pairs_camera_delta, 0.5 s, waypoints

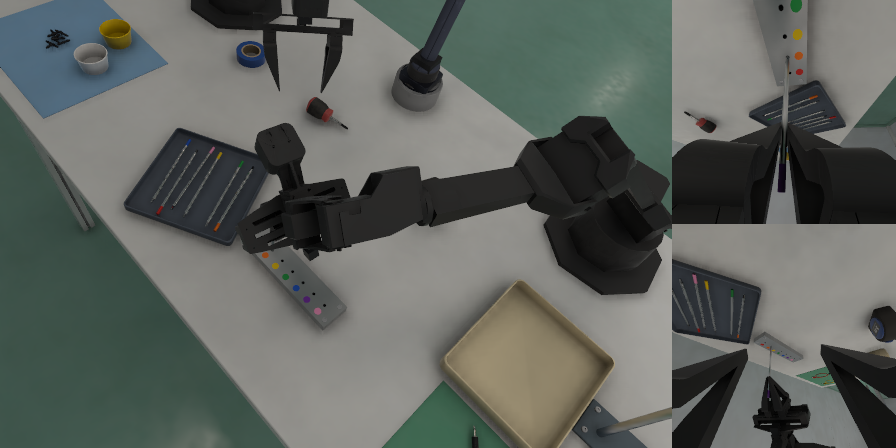R -56 -223 779, -6 92 38, 99 -1 17, 66. L -89 -17 697, -43 -8 90, -84 39 -37, 4. Camera 713, 14 -53 -84

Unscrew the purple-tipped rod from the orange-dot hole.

R: position x=+0 y=+0 z=+0 rotation rx=+0.0 ry=-0.1 rz=+0.0 | L: position x=+0 y=+1 z=-1 rotation rx=+5.7 ry=-23.2 rz=-39.1 grip=-4
